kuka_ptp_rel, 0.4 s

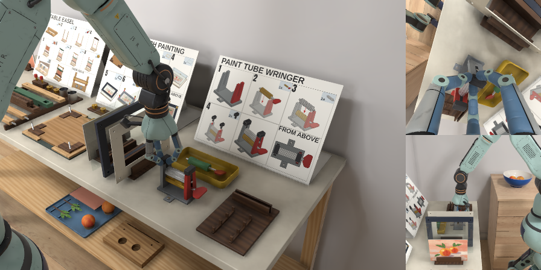R joints -8 26 114 -2 30 -4, 440 63 99, 6 1 -100, 97 23 6, 11, tips 0 -11 144, 13 7 145, -14 8 144. Torso joints 281. Base. Camera -18 -660 697, 55 66 -52, 77 -64 0

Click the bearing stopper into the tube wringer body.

PTP_REL {A1 -0.11, A2 -0.80, A3 0.21, A4 -0.02, A5 0.53, A6 0.11}
GRIP(18.3)
SET_thumb({thumb_x 0.0, thumb_y -0.2, thumb_z 0.0})
SET_index({index_x 1.0, index_y -0.6, index_z 0.8})
SET_middle({middle_x -0.9, middle_y -1.4, middle_z 0.8})
